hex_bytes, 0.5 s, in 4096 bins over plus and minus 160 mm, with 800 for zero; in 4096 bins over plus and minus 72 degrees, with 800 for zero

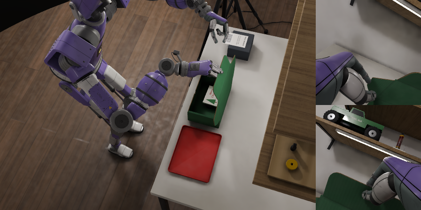R 140 1365 913, 76 64 0, 63 -74 -23, 0, tips 16 40 124, 18 53 126, 6 45 63, -10 42 56. L 163 1418 1127, 0 50 -87, -100 1 0, 10, tips 15 -29 124, 15 -64 125, 6 -44 74, -10 -40 66. Base. Camera 1654, -8 87 49, 100 9 0

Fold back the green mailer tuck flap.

8116127B56A78067A1FFF800800800800800800800800800800800800800800800800800800E59800800800800800800800800800800800800800800800
